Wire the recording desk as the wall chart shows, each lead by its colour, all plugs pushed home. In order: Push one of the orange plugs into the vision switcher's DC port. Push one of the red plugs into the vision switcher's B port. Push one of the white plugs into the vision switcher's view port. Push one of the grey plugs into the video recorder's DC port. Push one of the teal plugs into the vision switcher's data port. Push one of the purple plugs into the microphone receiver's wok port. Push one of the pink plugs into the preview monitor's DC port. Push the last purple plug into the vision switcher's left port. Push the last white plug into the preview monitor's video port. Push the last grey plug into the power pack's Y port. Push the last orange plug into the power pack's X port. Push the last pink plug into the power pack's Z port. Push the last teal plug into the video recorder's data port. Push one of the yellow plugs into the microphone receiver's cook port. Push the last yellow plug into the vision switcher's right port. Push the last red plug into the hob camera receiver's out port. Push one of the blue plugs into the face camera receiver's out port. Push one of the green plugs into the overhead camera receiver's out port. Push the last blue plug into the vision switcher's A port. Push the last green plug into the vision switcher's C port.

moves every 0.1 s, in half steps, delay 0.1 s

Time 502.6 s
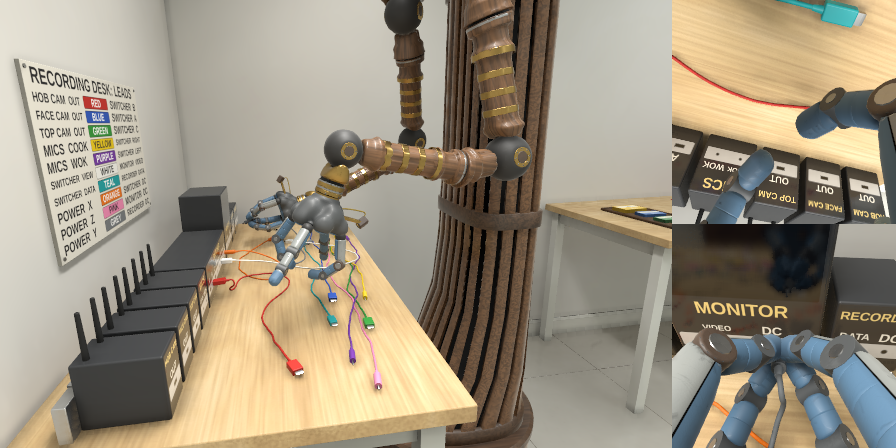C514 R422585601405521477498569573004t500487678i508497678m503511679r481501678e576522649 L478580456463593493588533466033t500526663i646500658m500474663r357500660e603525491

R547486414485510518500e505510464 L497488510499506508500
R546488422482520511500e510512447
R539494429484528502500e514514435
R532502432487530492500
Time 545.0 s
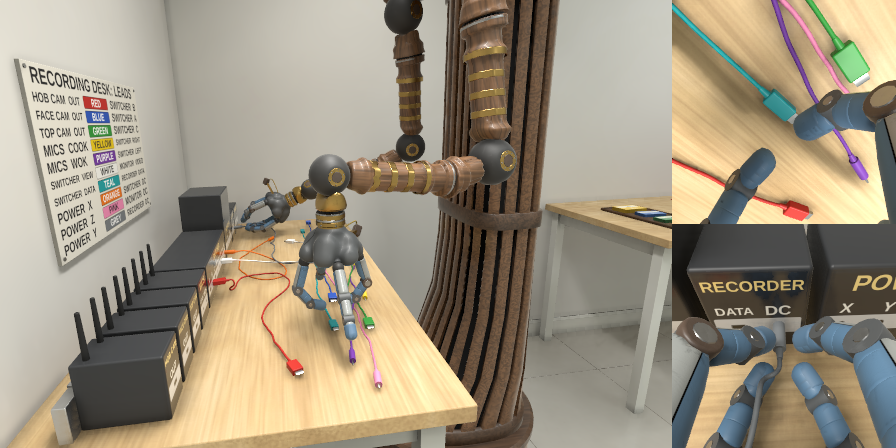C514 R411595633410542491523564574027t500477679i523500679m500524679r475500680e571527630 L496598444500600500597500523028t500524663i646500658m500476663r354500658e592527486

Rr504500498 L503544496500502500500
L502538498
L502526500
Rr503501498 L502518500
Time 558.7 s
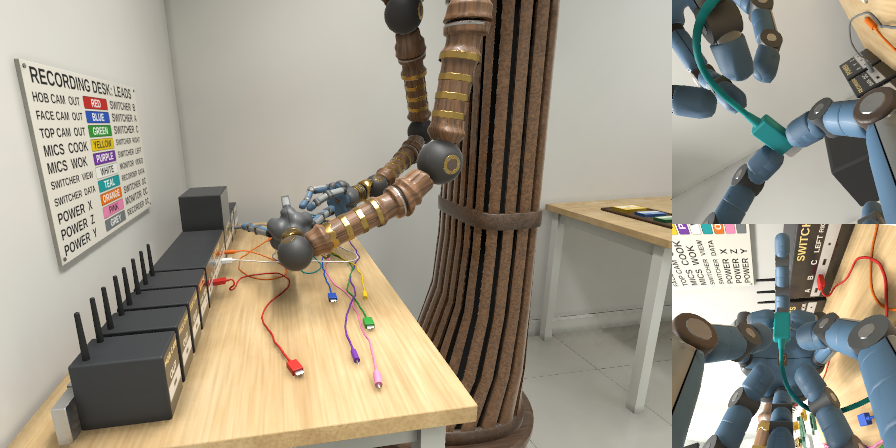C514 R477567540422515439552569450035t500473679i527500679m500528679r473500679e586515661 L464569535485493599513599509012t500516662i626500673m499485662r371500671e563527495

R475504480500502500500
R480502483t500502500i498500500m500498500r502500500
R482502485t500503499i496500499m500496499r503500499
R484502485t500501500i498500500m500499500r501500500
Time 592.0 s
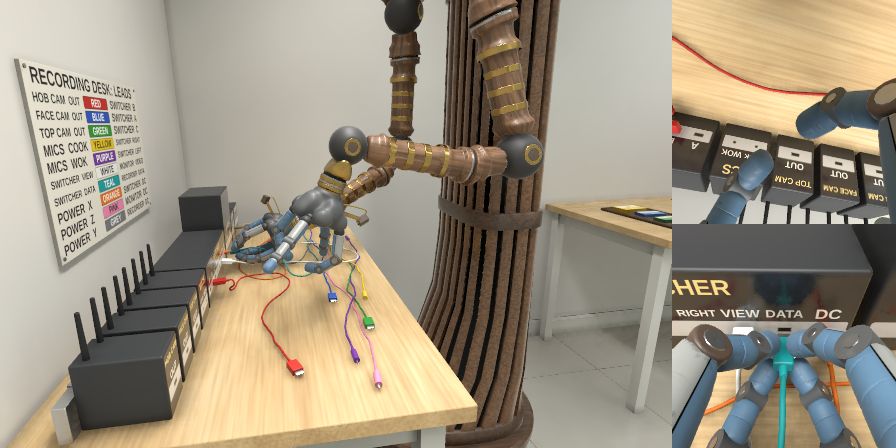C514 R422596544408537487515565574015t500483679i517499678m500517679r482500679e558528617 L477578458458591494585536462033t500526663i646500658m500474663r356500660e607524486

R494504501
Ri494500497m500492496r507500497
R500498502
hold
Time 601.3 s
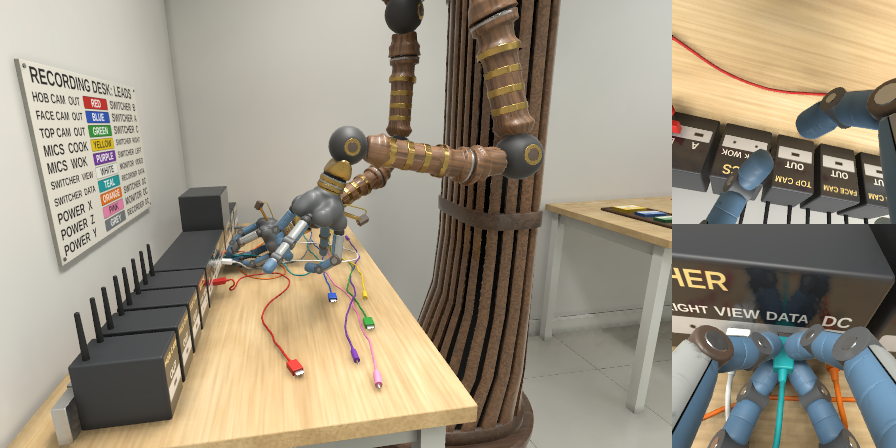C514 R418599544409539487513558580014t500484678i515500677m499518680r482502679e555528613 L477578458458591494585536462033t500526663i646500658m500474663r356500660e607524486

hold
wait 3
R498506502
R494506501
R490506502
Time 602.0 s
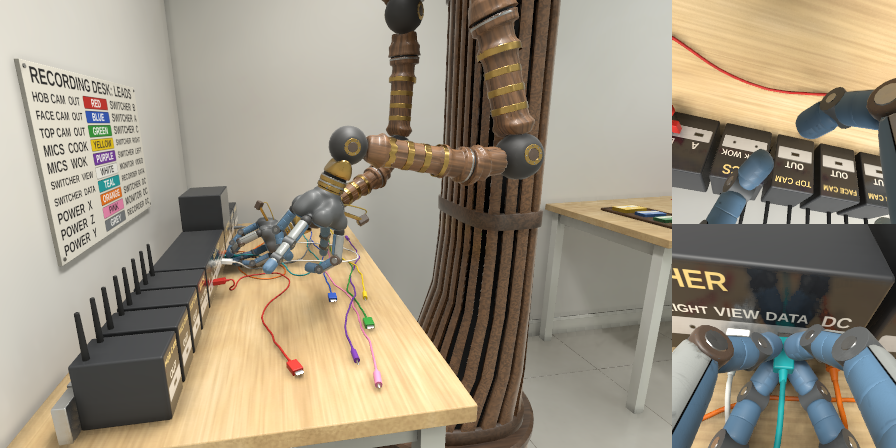C514 R418599544409539487513558580014t500484678i514500677m498518680r482502679e555528612 L477578458458591494585537462033t500526663i646500658m500474663r356500660e607524486

R486506502
R484506502
R482506501
R480508501
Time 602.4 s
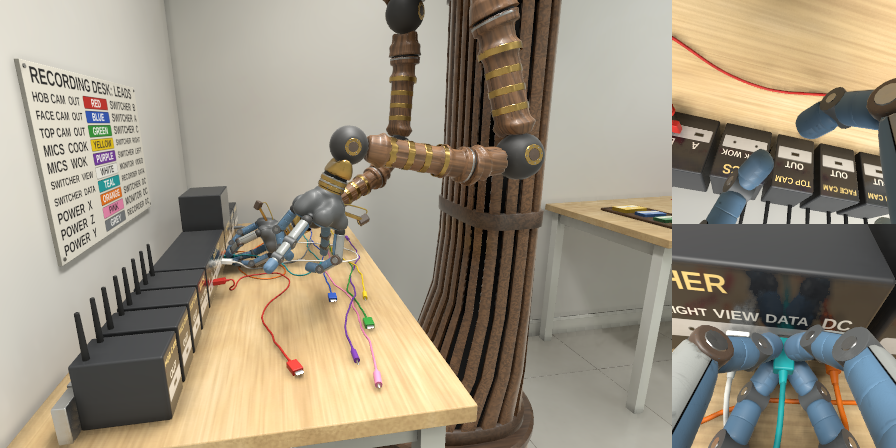C514 R417599544409539487513558580014t500485678i514500677m498518680r482502679e555528612 L477577458458591494585537462033t500526663i646500658m500474663r356500660e607524486

R484508500
hold
R484508502
hold
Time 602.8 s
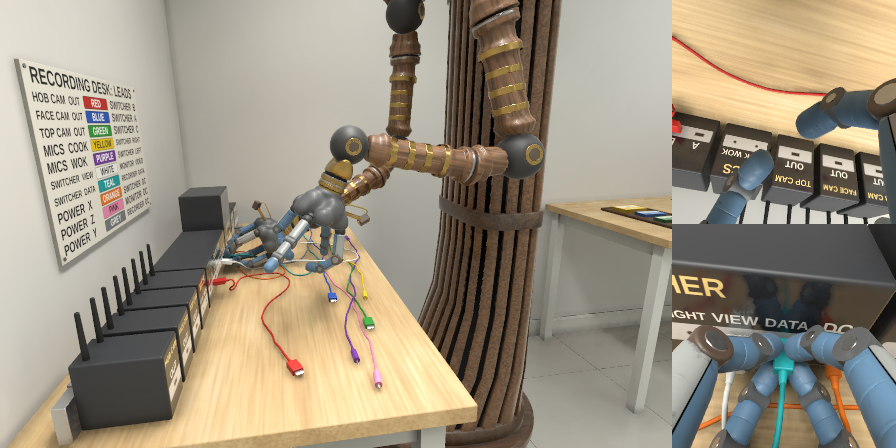C514 R416599543409539487513558580014t500485678i514500677m498518680r483503679e554528611 L477577458458591494585537462033t500526663i646500658m500474663r356500660e607524486

hold
R496504501t500514492i482500489m502476486r522497487
R504500503t500512493i485500491m502479488r518497489
R506500503t500510495i488500493m502481490r516497491
R504500503500500498500t500510495i489500494m502483491r515497492
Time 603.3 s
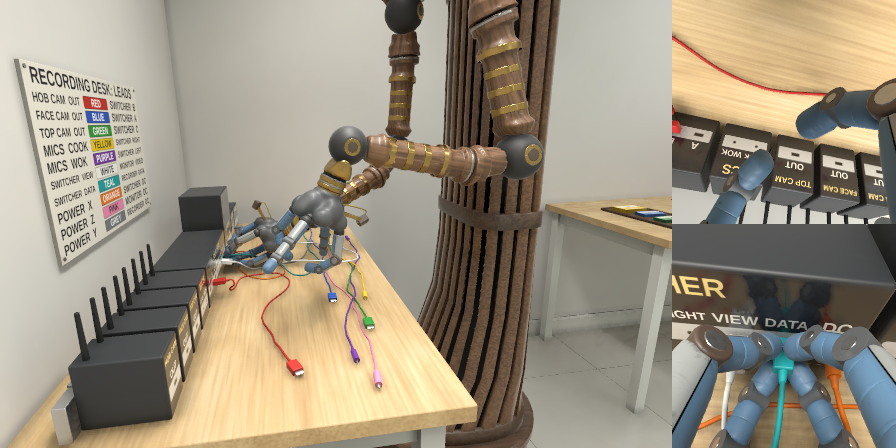C514 R416599543409539487513558580014t500484678i514499677m498518680r483503679e554528612 L476578458458591494585536462033t500526663i646500658m500474663r356500660e607524486

Rt500505496i494501496m502488493r510497494
Rt500497499i504501500m502499497r500498498
R500500502t500492500i511501502m502506499r493498500
Rt500492501i511502503m502508500r492498500
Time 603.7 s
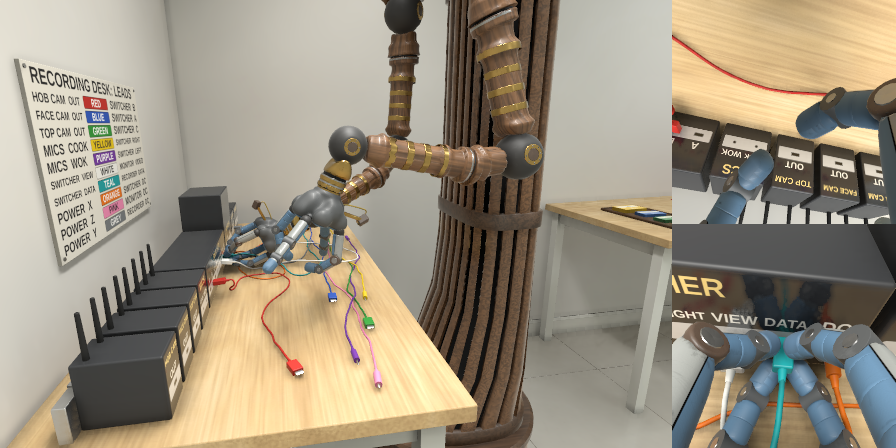C514 R416599544409540487514558580020t500480678i517499677m499519678r481501678e555528612 L477578458458591494585536462033t500526663i646500658m500474663r356500660e607524486

Rt500493501i510502502m502508500r492498500
Rt500498501i504500501m501507501r493499501
R506498503i501500500r494500501
R510496501t500501500m500504501
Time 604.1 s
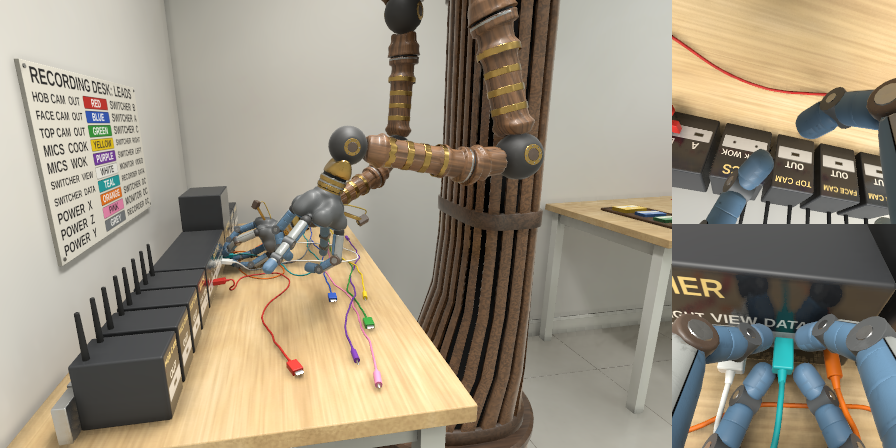C514 R416599544409540487514558580032t500474679i526500679m500526678r475499678e555528612 L477578458458591494585536462033t500526663i646500658m500474663r356500660e607524486

R514492502i499500500
R518488505
R523484506m500501501r498501502
R527482506m500500501r499501501
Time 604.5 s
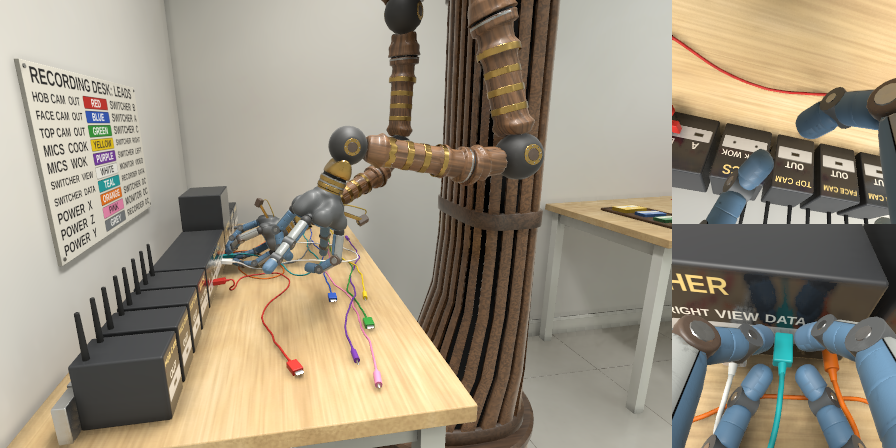C514 R420597544409540487514558580034t500475679i525500679m500528679r472500679e557528615 L477578458458591494585536462033t500526663i646500658m500474663r356500660e607524486

R520488503m500499500
Rm500498500r502500500
Rm500498499r503500499
hold
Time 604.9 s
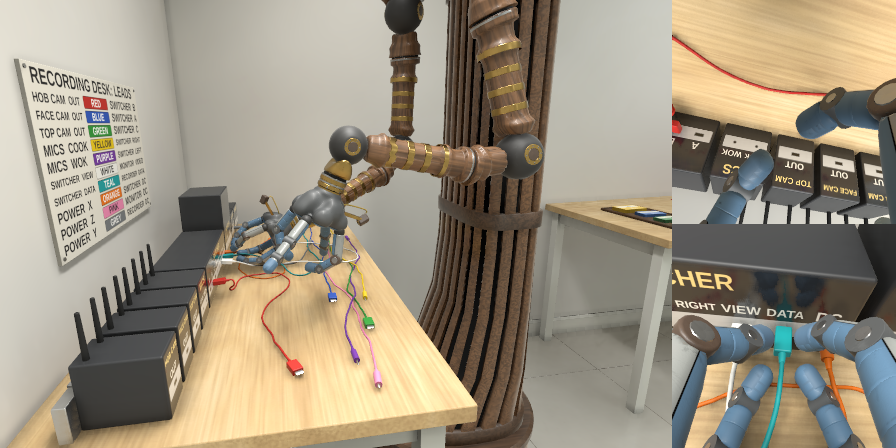C514 R422595544409540487514558581033t500475679i525500679m500527679r472500680e559528617 L477578458458591494585537462033t500526663i646500658m500474663r356500660e607524486

Rm500498499
Rr501500500 Lm500501500r498500498
R512490504m500499500 L506504487500498498500t500498500
R527478506 L509510465499492494500t500498499i498500502m500504498r499500499
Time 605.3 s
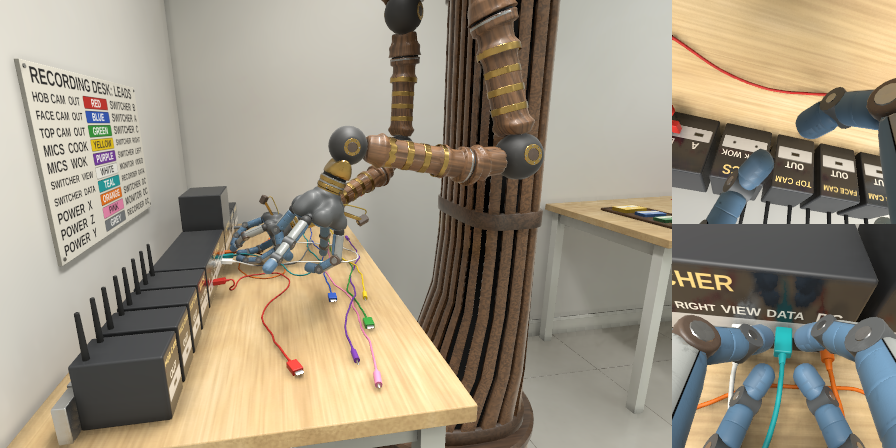C514 R422595544409540487514558580031t500475679i525500679m500525679r474500679e559528617 L477578458458591494585536462033t500526663i646500658m500474663r357500660e607524486

R547464509e522496546 L515518442499486490500t500498500i501500500m500503500r497500497
R565452512 L521524424498482486500t500499500i500501500m500502499
R573444511496500501500 L529528415500480484500t500497499i498500502m500504498r499500499
R571444513491502503500 L535526416500478484500t500499500i500500499m500501500r496500497
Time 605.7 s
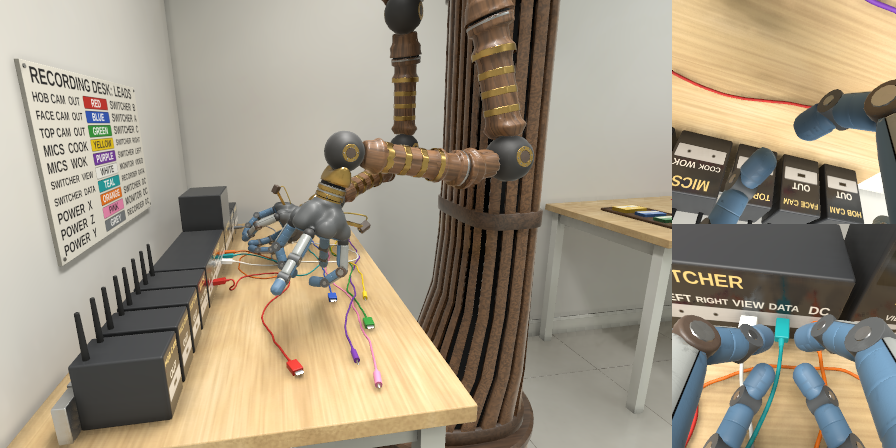C514 R436585547409540487514559580031t500475679i525500679m500525679r475500679e566527631 L481584441469594489592527474026t500524662i644500659m500478662r358500661e600526487

R557454509483504504500 L540526419502478484500t500499499i500500499m500503499r497500498
R538470504473506506500 L544526420505476482500t500499501i503500497m500499502r496500496
R522480501465506505500 L550528423507476481500t500499499i503500497m500501499r499500499
R520484501463504505500 L555528427509474481500t500499501i505500495m500499501r498500498
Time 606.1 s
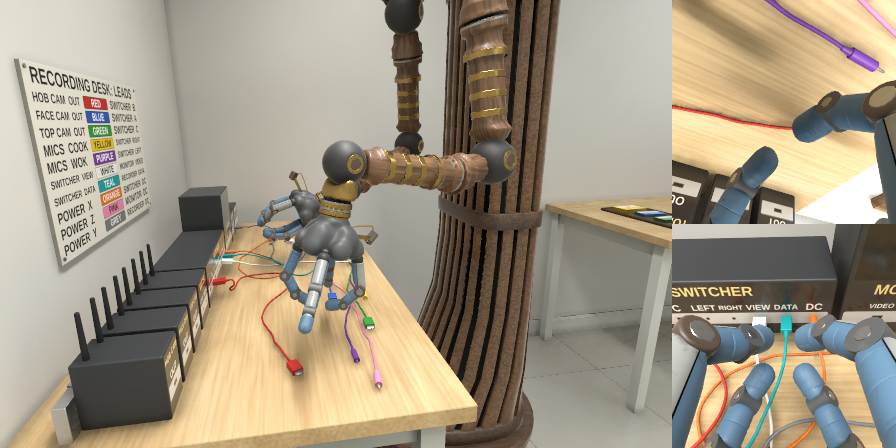C514 R445578547408536484515570570031t500475679i525500679m500525679r475500679e570525638 L490589425481598489598518489024t500522662i641500662m500479662r356500660e592527488

R522484501461502504500 L560526434511474481500r496500496
R524482500461502502500 L561522442513474482500i505500496
R524482500464500501500 L553518457513478484500
R524484500464498501500 L540512474510484487500r496500496
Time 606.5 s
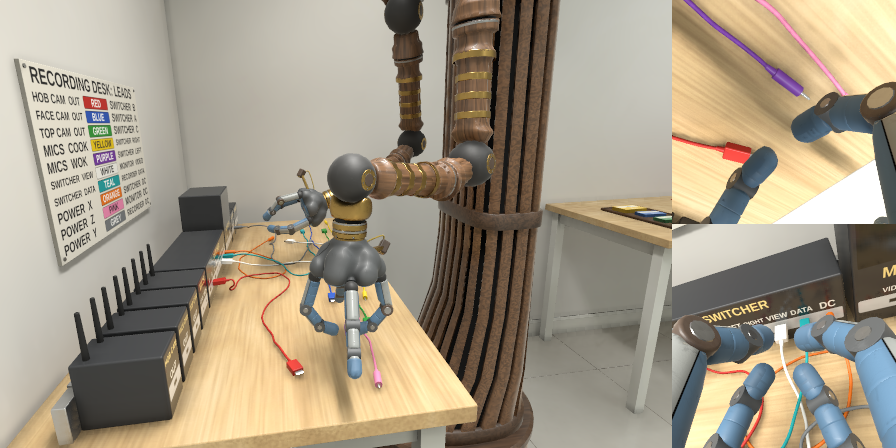C514 R449574547407529476515587546031t500475679i525500679m500525679r475500679e574524643 L503595411495600497600505509024t500522663i642500662m500479663r357500660e580528488

R528486500462498498500 L524506487505492493500i504500496
R529486498462498496500
R531486498464496495500
R531488497462496494500 Li504500496
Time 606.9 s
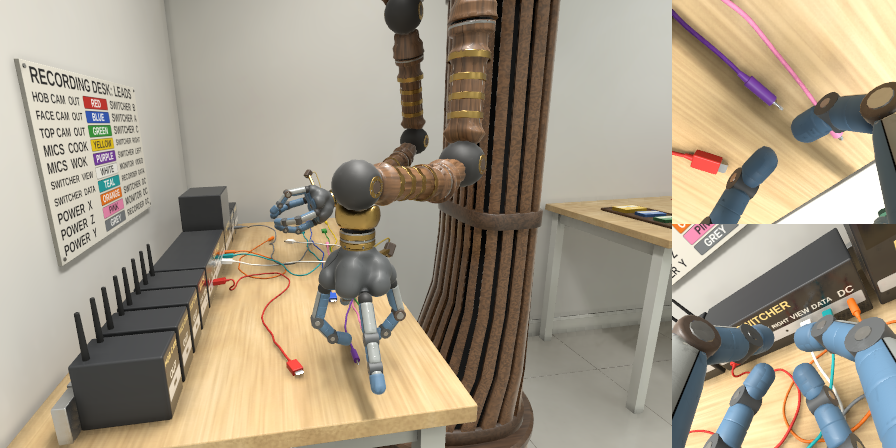C514 R455571546408523468517596520031t500475679i525500679m500525679r475500679e577522648 L507597409500600500599500514024t500522663i643500660m500478663r357500660e575528488

R531490498463496492500
R531488497465494493500
R533488499465494491500e497488536
R535490497465492489500
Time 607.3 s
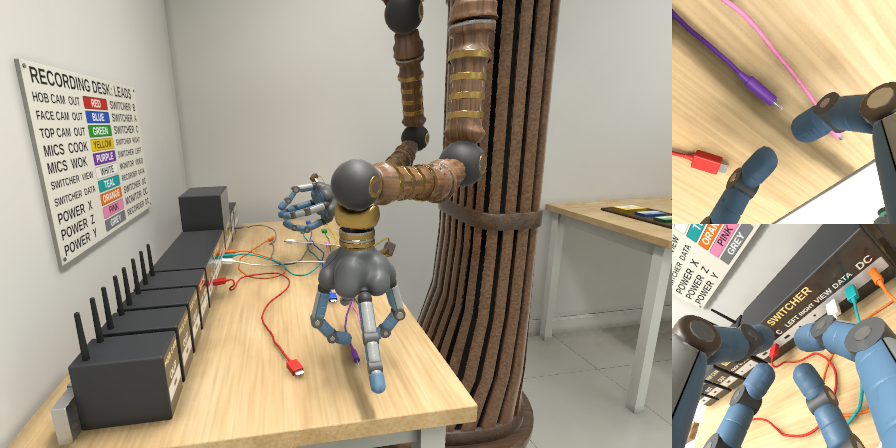C514 R461568545411518459523597494031t500475679i525500679m500525679r475500679e579519654 L507597409500600500599500514024t500522663i643500660m500478663r357500660e575528488

R537492497466492487500
R536494499466492485500
R536494499468492483500
R537494497468492483500
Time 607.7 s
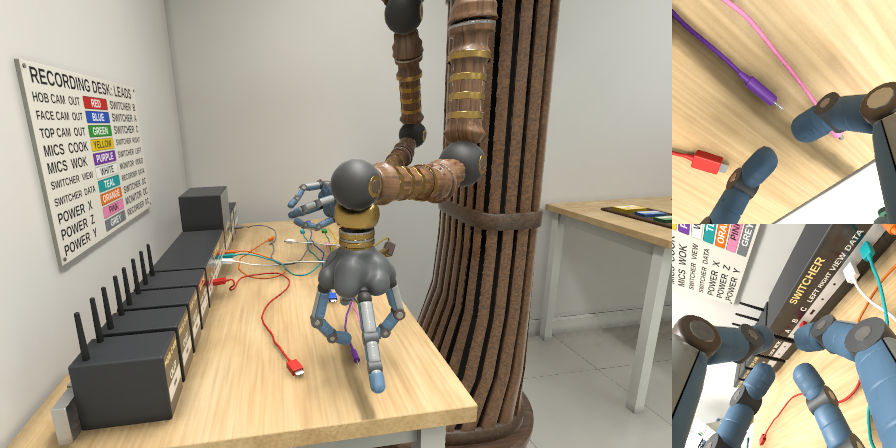C514 R469567544415516449534589471031t500475679i525500679m500525679r475500679e578516661 L507597409500600500599500514024t500522663i643500660m500478663r357500660e575528488

R539496498468492481500
R538496500470492481500
R534496501474492482500
R526498500482494487500
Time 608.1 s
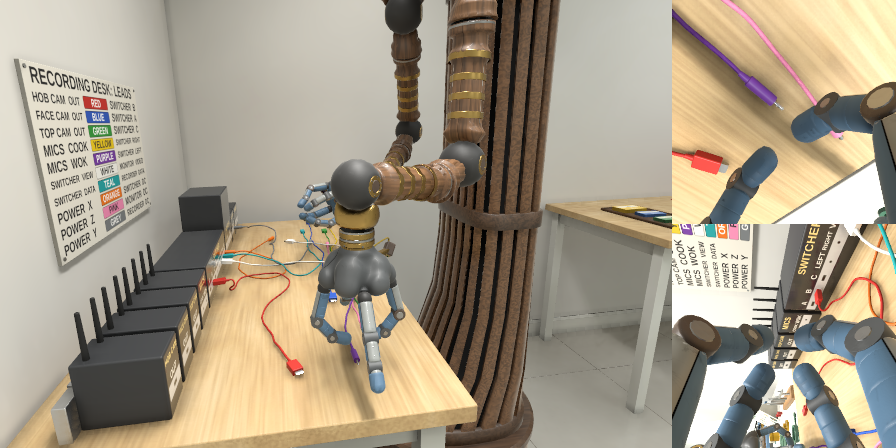C514 R478566543421516441548575455031t500475679i525500679m500525679r475500679e576513669 L507597409500600500599500514024t500522663i643500660m500478663r357500660e575528488

R516500500489496492500
hold
R502498500500500500500
R502498500
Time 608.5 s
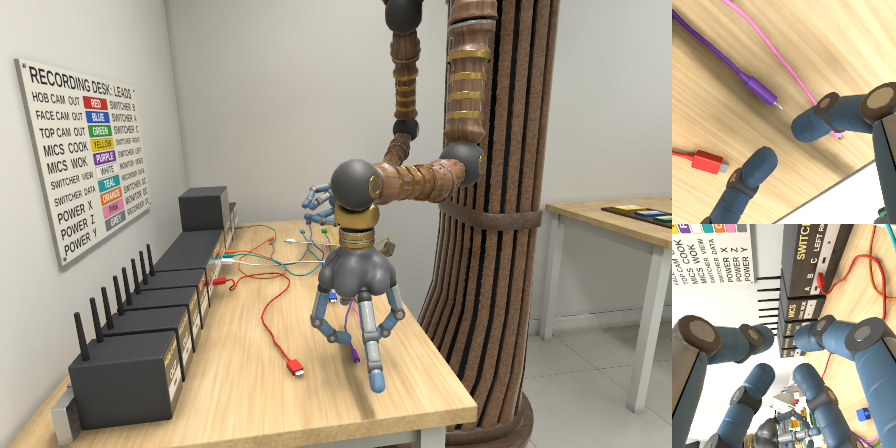C514 R480566543423516438553569451031t500475679i525500679m500525679r475500679e573511672 L507597409500600500599500514024t500522663i643500660m500478663r357500660e575528488

hold
hold
hold
L501512508500498500500
L498528516
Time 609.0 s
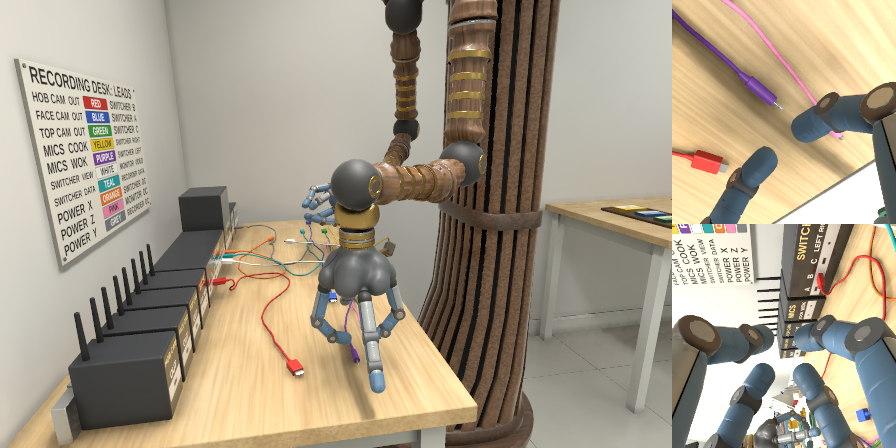C514 R480566543423516438553569451031t500475679i525500679m500525679r475500679e574511672 L507597409500600500599500514024t500522663i643500660m500478663r357500660e575528488

L497540522500498500500
L497544522
L498538514500498502500
L501528506
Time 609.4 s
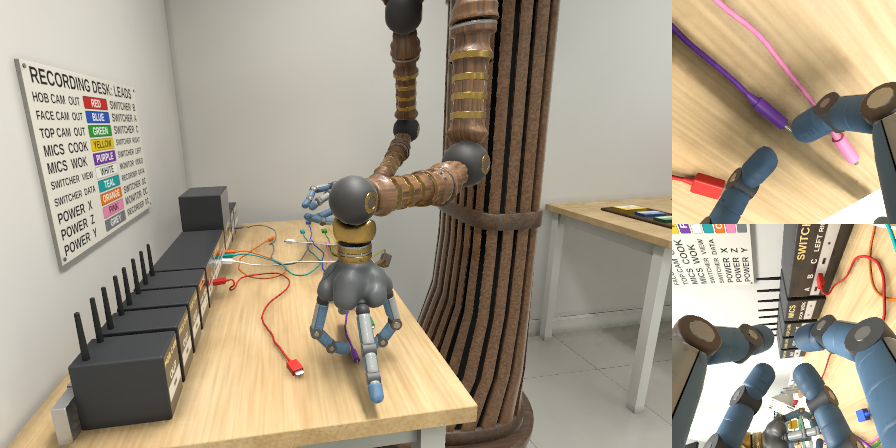C514 R480566543423516438553569451031t500475679i525500679m500525679r475500679e574511672 L506605412500600500599500516024t500522663i643500660m500478663r357500660e577528488

L502520500
L502516500
L502508500
hold
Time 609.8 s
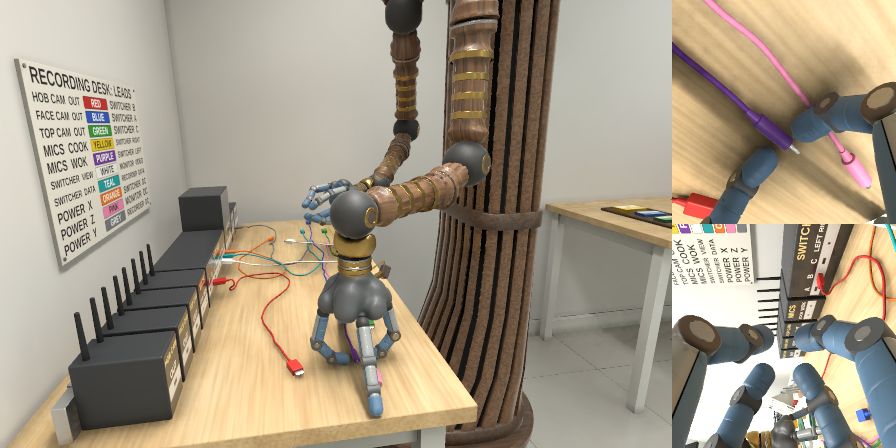C514 R480566543423516438553569451031t500475679i525500679m500525679r475500679e574511672 L506610413500600500599500516023t500521663i643500660m500478663r357500660e577528488

Lt500498500i503500497m500502500r497500497
Lt500496500m500505500
hold
Lt500496501m500504501
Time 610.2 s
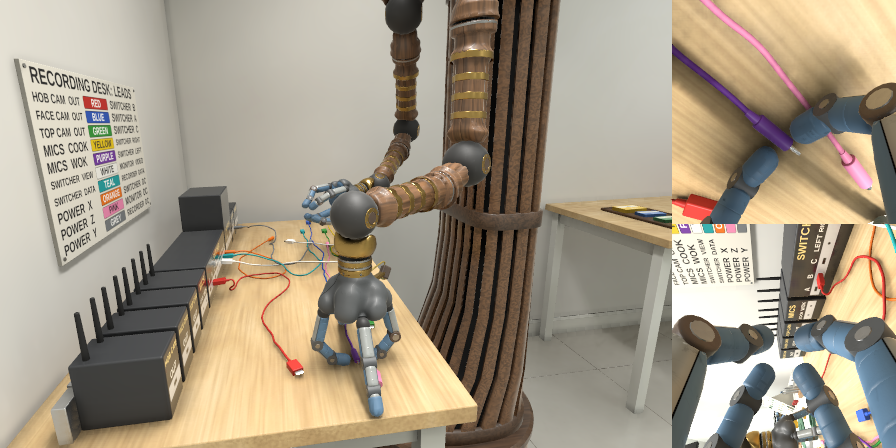C514 R480566543423516438553569451031t500475679i525500679m500525679r475500679e574511672 L506610413500600500599500516020t500520662i643500661m500480662r358500661e577528488

Lt500496501m500504501
Lt500496500m500505500
Lt500495500m500505500
Lt500500501m500501500
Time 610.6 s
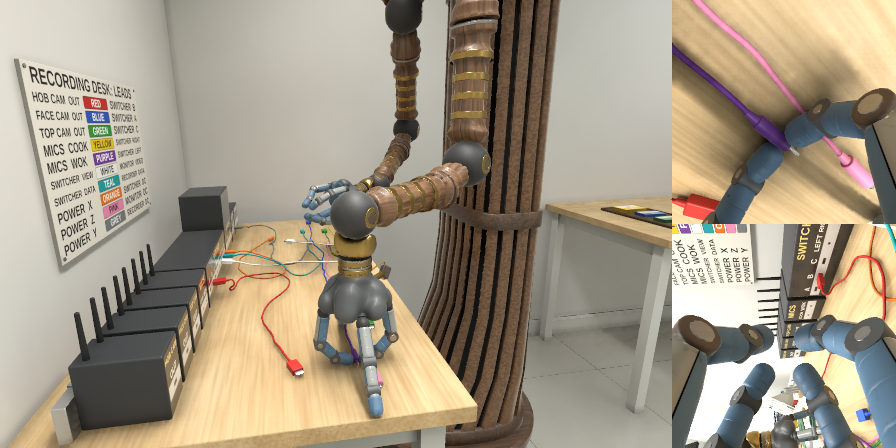C514 R480566543423516438553569451031t500475679i525500679m500525679r475500679e574511672 L506610413500600500599500516009t500515663i642500661m500486663r358500661e577528488

Lt500498499i503500497m500503498r497500497
Lt500496497i499500501m500507495r501500501
Li494500505r506500505
Li492500507r508500506
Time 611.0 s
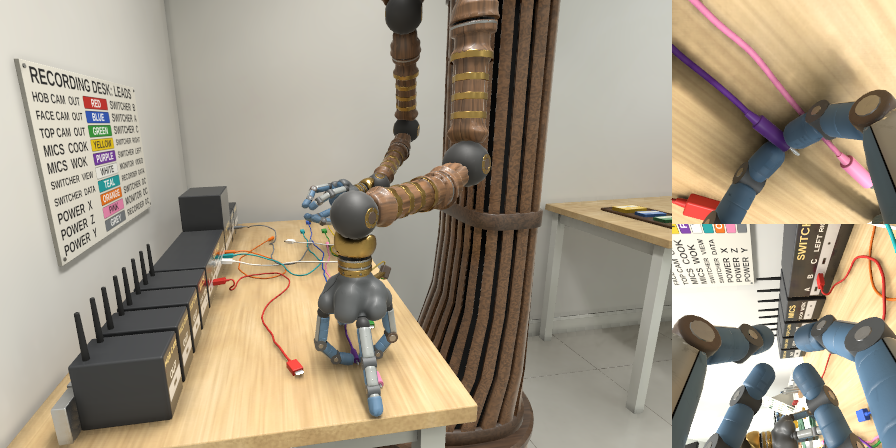C514 R480566543423516438553569451031t500475679i525500679m500525679r475500679e574511672 L506610413500600500599500516007t500513662i642500662m500487662r360500663e577528488

Li490500507r508500506
Li490500507r508500506
hold
Lr508500506
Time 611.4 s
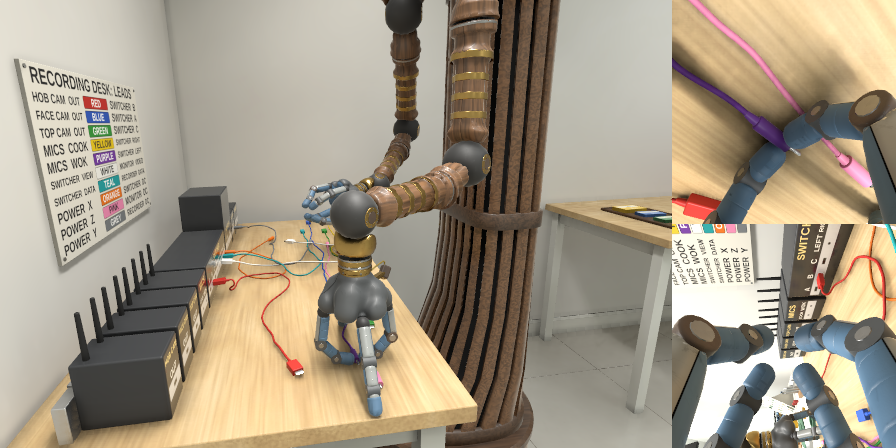C514 R480566543423516438553569451031t500475679i525500679m500525679r475500679e574511672 L506610413500600500599500516006t500513663i639500664m500487662r362500665e577528488

hold
L502498500
L502490500
L502484500
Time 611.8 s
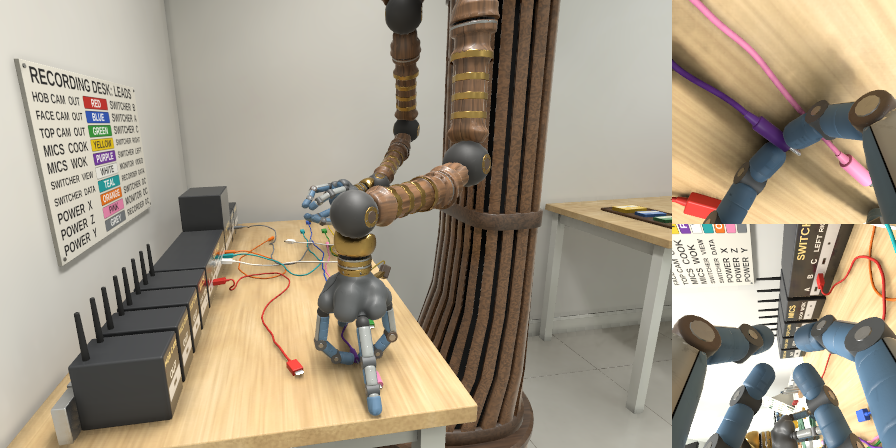C514 R480566543423516438553569451031t500475679i525500679m500525679r475500679e574512672 L506609413500600500599500516006t500513663i636500666m499487662r366500668e578528488

L502480500i492500505
L502474500i492500505r502500501
L502468502i492500505
L502466502i492500504
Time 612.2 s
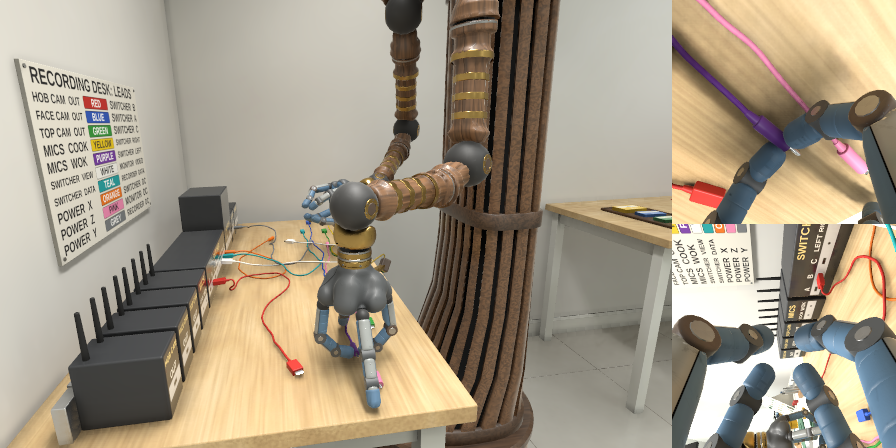C514 R480566543423516438553569451031t500475679i525500679m500525679r475500679e574511672 L506605413500600500599500516006t500513663i628500671m500487662r371500671e578528488

L502468500r503500501
L502480500i496500502r504500502
L502492500i496500502r505500503
L502498500i496500502r506500503
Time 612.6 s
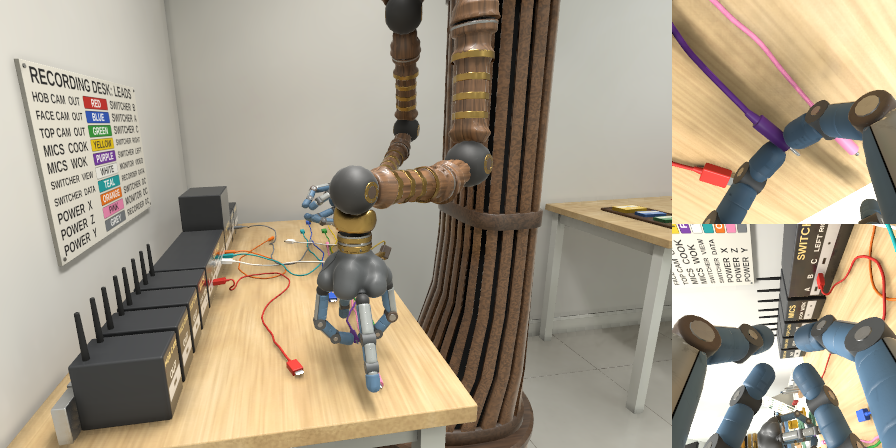C514 R480566543423516438553569451031t500475679i525500679m500525679r475500679e574511672 L506599413499600500599501516006t500513663i620500675m500487662r374500673e579528488

hold
L500498502t500495497m500507496r503500501
L496490516499506506500t500494496m500510494r503500501
L491482533498512512500m500510493r503500501
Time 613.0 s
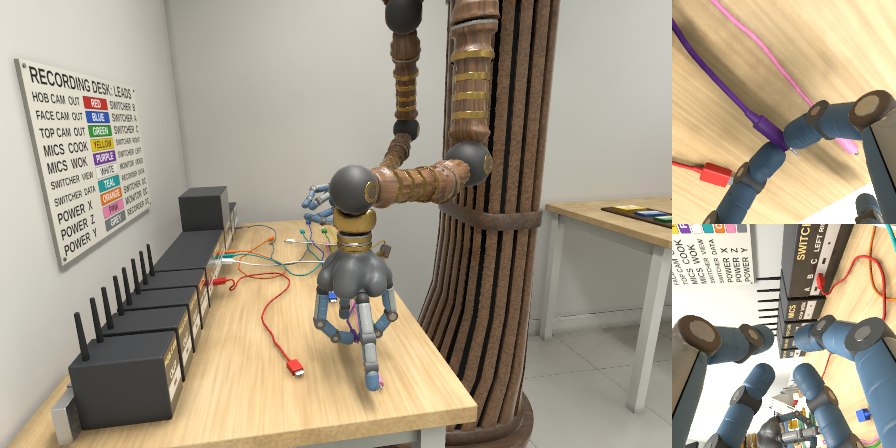C514 R480566543423516438553569451031t500475679i525500679m500525679r475500679e574511672 L506599414499600500599501516006t500513663i616500677m500487663r381500676e580528489

L488476551499518518500t500494496r503500501
L485470562502524525500t500493495r502500501e585492497
L482468568504526527500
L482470568504526527500
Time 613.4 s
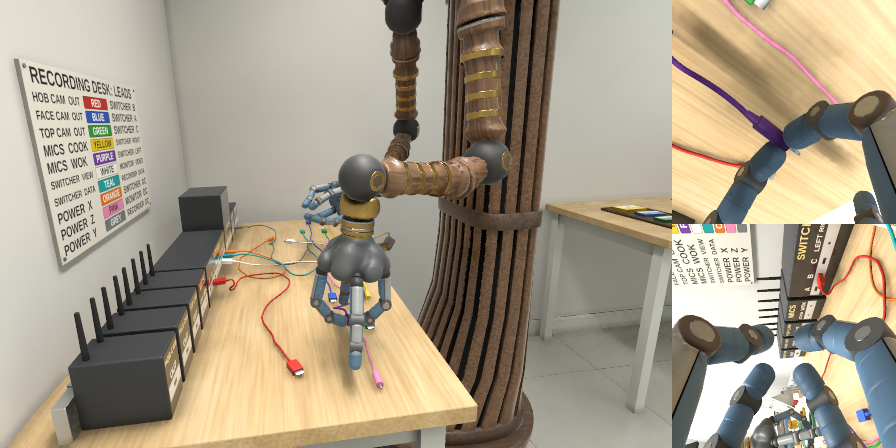C514 R480566543423516438553569451031t500475679i525500679m500525679r475500679e574511672 L503594423487599500599513503005t500513663i616500677m500488663r384500677e592527489

L480472568506524529500
L480474566508524529500
L480474566508526527500
L480474566510526526500
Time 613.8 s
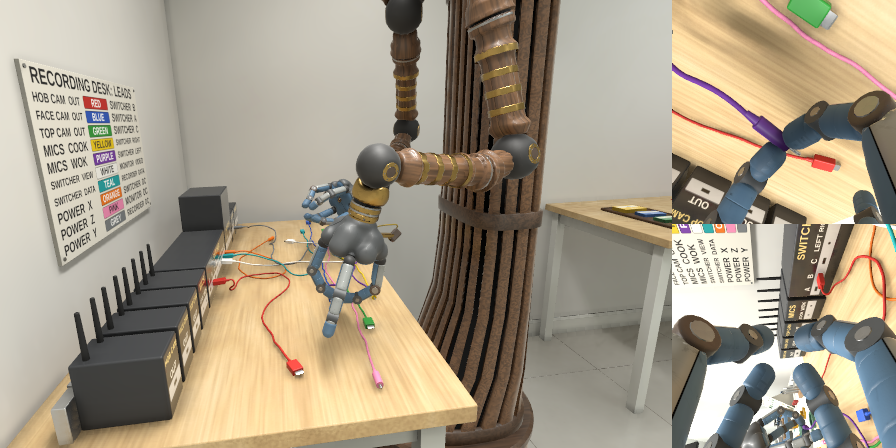C514 R480566543423516438553569451031t500475679i525500679m500525679r475500679e574512672 L497587440467594508593534484005t500513663i616500677m500488663r384500677e610523489

L480474568512524526500
L480476566512524526500
L480478566512526526500
L480480566514526526500
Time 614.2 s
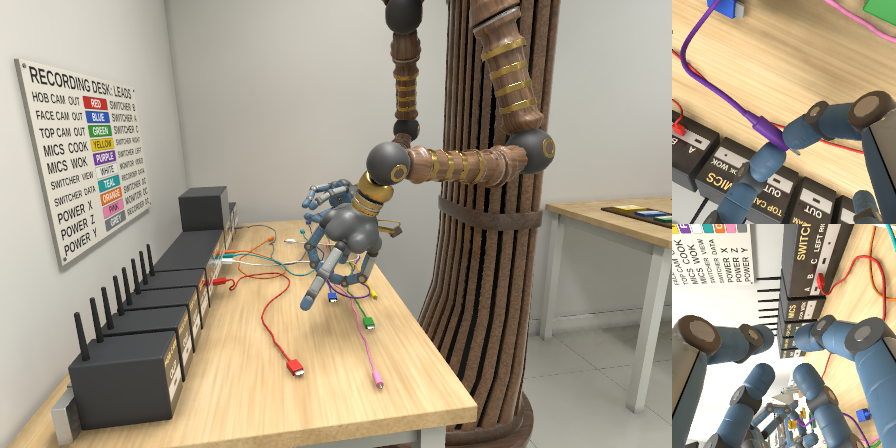C514 R480566543423516438553569451031t500475679i525500679m500525679r475500679e574512672 L492582453455587521582550472005t500513663i616500677m500488663r384500677e615522489

L478480565517524525500
L478482565517524525500
L478484565517526523500
L478484565519524521500
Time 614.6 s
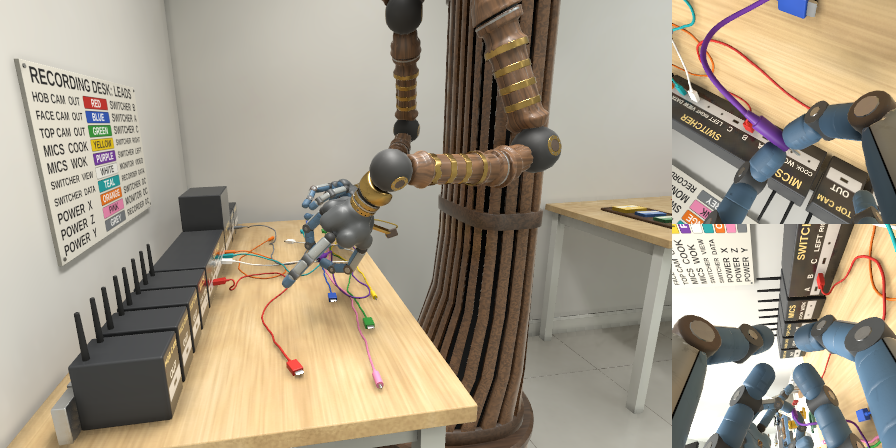C514 R480566543423516438553569451031t500475679i525500679m500525679r475500679e574512672 L487578468445574538566566465005t500513663i616500677m500488663r384500677e618521488

L478484565521524521500
L478486565521524521500
L476488565521524519500
L476488567522524517500
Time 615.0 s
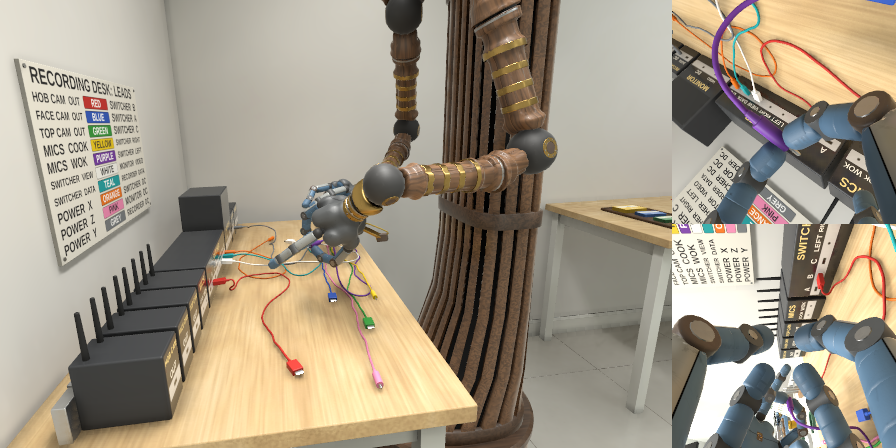C514 R480566543423516438553569451031t500475679i525500679m500525679r475500679e574512672 L482574483444559558548580465005t500513663i616500677m500488663r384500677e614522487

L476490567522524515500
L476490567524524516500
L476490567524524514500
L476492567525524512500
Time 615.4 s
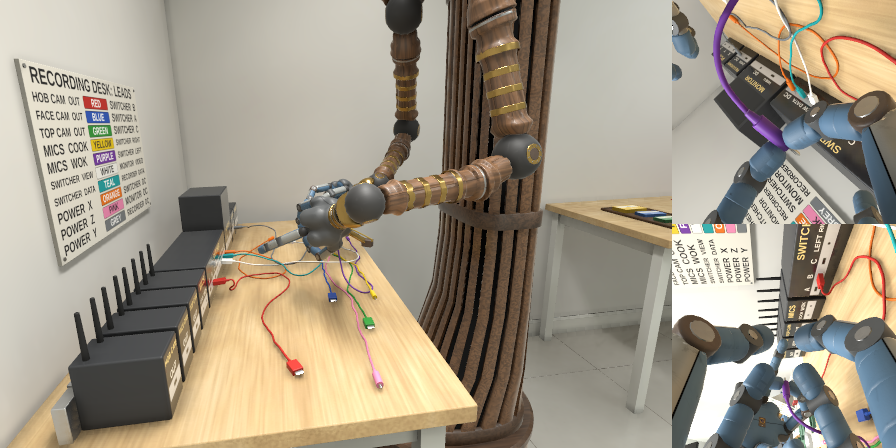C514 R480566543423516438553569451031t500475679i525500679m500525679r475500679e574512672 L476571498450541576531591472005t500513663i616500677m500488663r384500677e605525487

L476494567525524512500
L476496569525524510500
L476496569525524508500
L476496569525524508500
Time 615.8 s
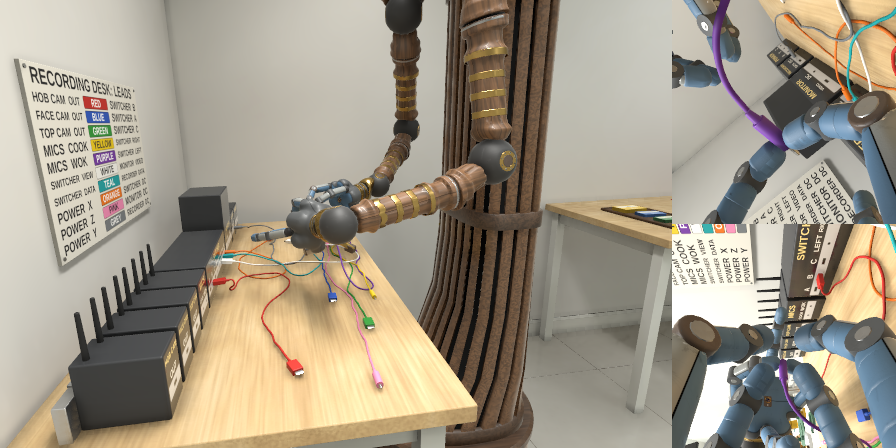C514 R480566543423516438553569451031t500475679i525500679m500525679r475500679e574512672 L471570514462521590519597486005t500513663i616500677m500488663r384500677e591527488

L476498569525524506500
L476500567526522504500
L480500556522518503500
L488500539514514502500
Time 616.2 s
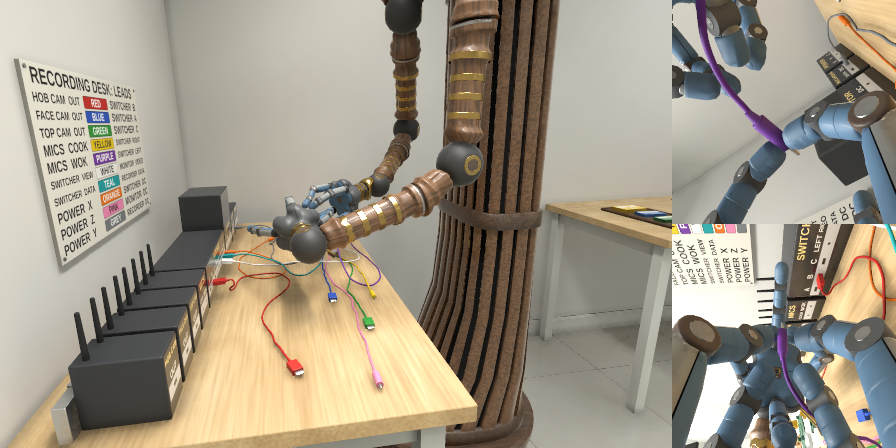C514 R480566543423516438553569451031t500475679i525500679m500525679r475500679e574511672 L466569529478500598513599503005t500513663i616500677m500488663r384500677e572528492

L495498519506508501500
hold
hold
hold
